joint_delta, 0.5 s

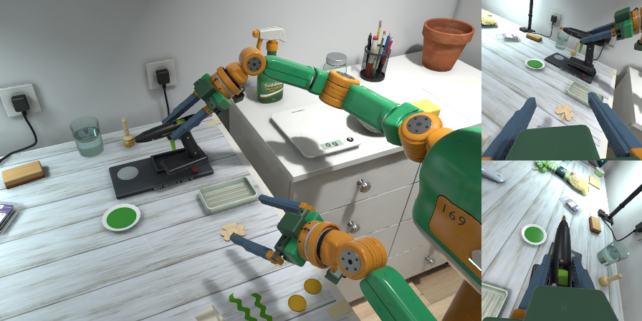R joints 61 85 -38 70 91 -57 -38, 468 -503 169, 80 -9 -59, 14 -93 34, 31. L joints 71 6 -74 94 -131 39 -136, 405 -210 136, 34 -87 -37, -82 -47 34, 80. Torso joints 643. Camera 623 260 682, -30 -72 -62, -92 39 0

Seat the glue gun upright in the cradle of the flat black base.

R624366530189380475343469 L499502500503500500500500
